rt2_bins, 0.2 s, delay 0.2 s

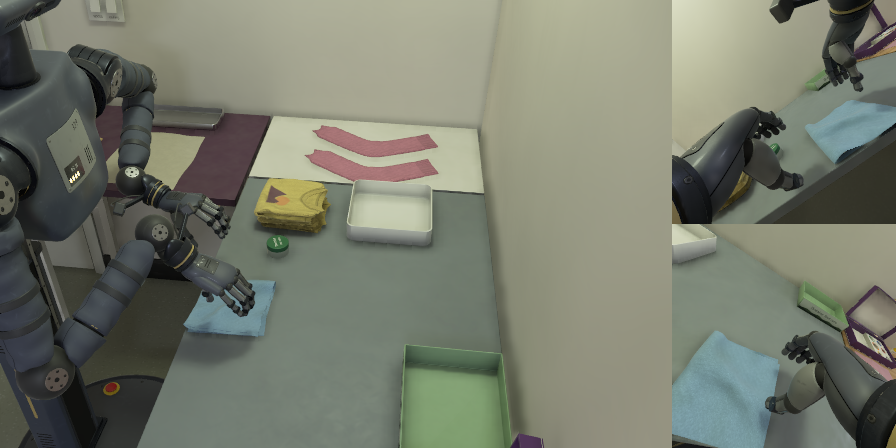R 388 -14 84, 10 11 -99, 99 -13 8, 72, tips 15 3 124, 21 90 125, 4 90 125, -13 91 122, -27 91 109. L 288 176 89, 53 -16 -83, -82 14 -55, 76, tips 15 -1 124, 21 -92 126, 4 -92 125, -13 -93 121, -28 -94 108. Base. Camera 718 -981 1042, -9 79 -60, 99 12 1

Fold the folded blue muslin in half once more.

0 130 108 131 130 122 138 64 128 128 128 128 128 128 128 128 128 128 128 128 128 128 128 128 113 124 131 133 129 53 128 128 128 128 128 128 128 128 128 128 128 128 128 128 128 128 128 128
